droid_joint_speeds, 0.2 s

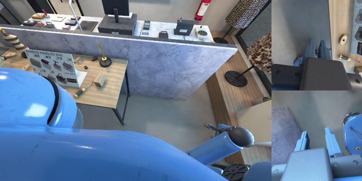R joints 40 -11 139 0 -110 55, 313 -414 993, 23 -20 -95, -97 6 -25, 39. L joints 87 61 60 1 -112 -6, 117 876 1179, 3 17 -98, 99 -16 0, 13. Torso joints 739. Base. Head 18 60. Camera 92 18 1648, 48 16 -87, 31 -95 0

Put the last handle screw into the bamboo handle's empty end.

[0.01, -0.02, 0.02, 0.01, 0.00, -0.01, 0.59, 0.01, 0.00, -0.01, 0.01, 0.01, -0.01, 0.86, 0.000, 0.015, -0.206, 0.01, 0.00, 0.00]
